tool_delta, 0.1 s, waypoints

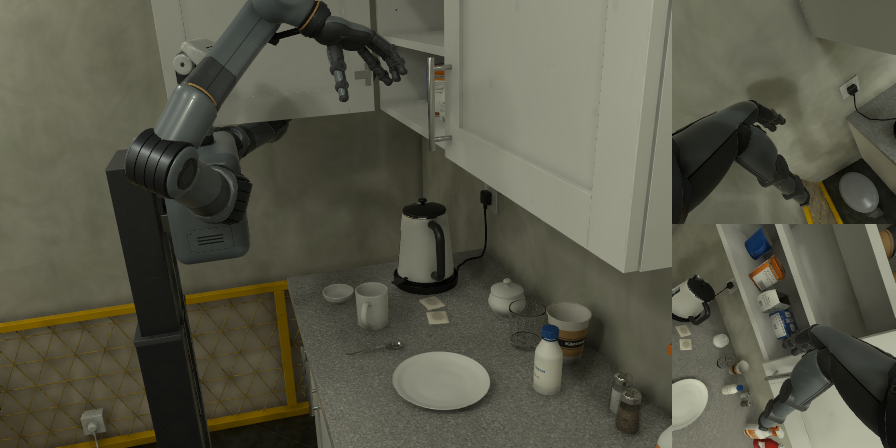R 47 164 1122, 36 90 -25, 77 -13 62, 96, tips 17 -13 122, 29 106 123, 6 107 125, -18 107 121. L 122 312 1890, 0 100 0, -98 0 -19, 96, tips 17 13 122, 29 -106 124, 6 -107 125, -18 -107 121. Camera 783, -3 36 93, 100 7 0

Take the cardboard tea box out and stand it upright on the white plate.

R534535500493488489500 L500500500
